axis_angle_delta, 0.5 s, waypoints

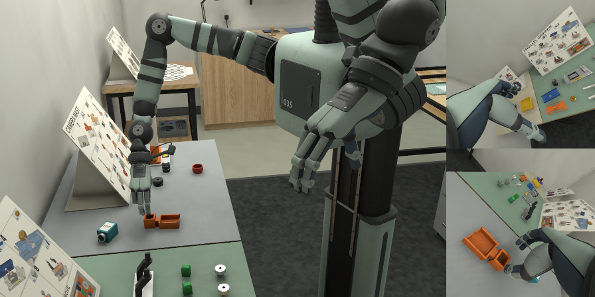R 448 -238 68, 0 0 -100, 46 89 0, 42, tips 12 12 104, 20 67 105, 5 66 105, -8 34 56. L 397 397 442, 0 0 -100, -100 0 0, 81, tips 13 10 103, 18 -89 104, 3 -89 105, -11 -90 102. Base. Camera 750 774 710, -43 -80 -42, -87 49 -3

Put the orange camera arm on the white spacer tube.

right position: -0.4 -0.2 -4.3; rotation: 0.89 -0.43 -0.13 0.8; gripper: 4.2; thumb: 0.0 0.0 0.0; index: 0.0 0.0 0.0; middle: 0.0 0.0 0.0; ring: 0.0 0.0 0.0
left position: 0.0 0.0 0.0
base: 0.0 0.0 0.0
